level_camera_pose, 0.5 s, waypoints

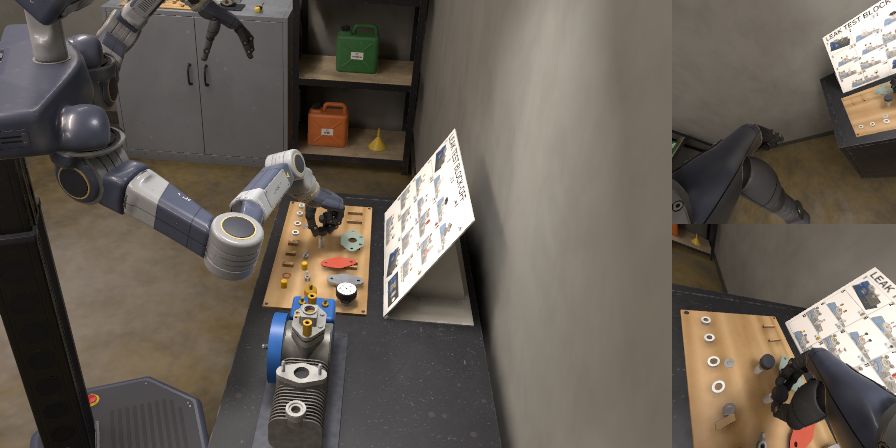R 2 834 1258, 0 100 0, 81 0 58, 19, tips 15 29 125, 23 63 125, 6 63 125, -10 40 61, -21 40 55. L -259 528 1594, 0 100 0, -95 0 -32, 96, tips 15 12 123, 21 -106 124, 4 -106 125, -13 -107 122, -28 -104 102. Base. Camera 887, 2 55 84, 100 -4 0
R500708564500600500581500558019t500500500i500500500m500500500r500500500l500500500 L435632649500600500405500468096t500500500i500500500m500500500r500500500l500500500 B500500500

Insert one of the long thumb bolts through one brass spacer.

R500700564500600500581500558004t501510497i499495499m500496499r500501496l500501497 L435632648500600500405500468096
